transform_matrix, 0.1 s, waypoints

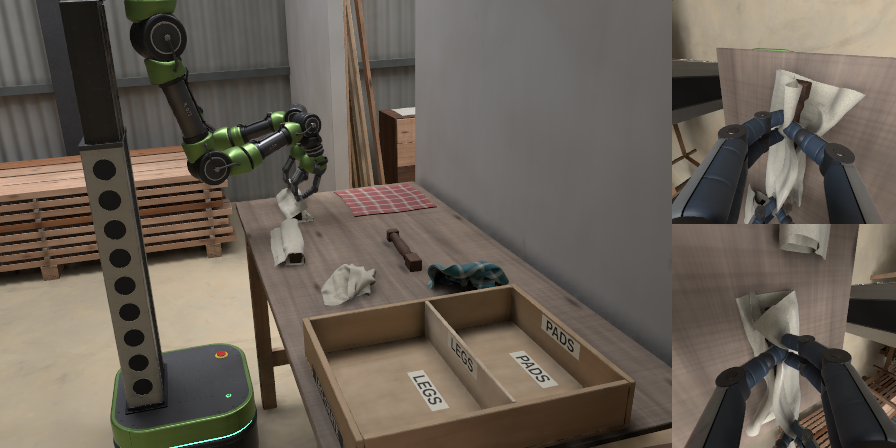R 458 -74 70, -44 0 -90, -90 0 44, 0, tips 0 -6 147, 12 6 148, -12 6 147. L 457 80 70, -44 0 -90, 90 0 -44, 0, tips 0 7 146, 12 -5 147, -12 -6 147. Base. Camera 104 -1969 685, 23 91 -35, 97 -26 -4
right matrix: 0.004 -0.898 -0.440 0.458 -1.000 -0.005 0.002 -0.074 -0.003 0.440 -0.898 0.070; gripper: 0.000; thumb: 0.000 -0.006 0.147; index: 0.012 0.006 0.148; middle: -0.012 0.006 0.147
left matrix: -0.002 0.898 -0.440 0.457 1.000 0.001 -0.001 0.080 -0.001 -0.440 -0.898 0.070; gripper: 0.000; thumb: 0.000 0.007 0.146; index: 0.012 -0.005 0.147; middle: -0.012 -0.006 0.147
base: 0.000 0.000 0.000

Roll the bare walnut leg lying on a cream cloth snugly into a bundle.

right matrix: 0.004 -0.878 -0.479 0.465 -1.000 -0.002 -0.003 -0.074 0.002 0.479 -0.878 0.059; thumb: 0.000 0.003 0.143; index: 0.012 0.000 0.145; middle: -0.012 0.000 0.145
left matrix: -0.002 0.877 -0.481 0.465 1.000 0.003 0.002 0.080 0.003 -0.481 -0.877 0.059; thumb: 0.000 -0.002 0.142; index: 0.012 0.002 0.145; middle: -0.012 0.001 0.145
base: 0.000 -0.001 0.000
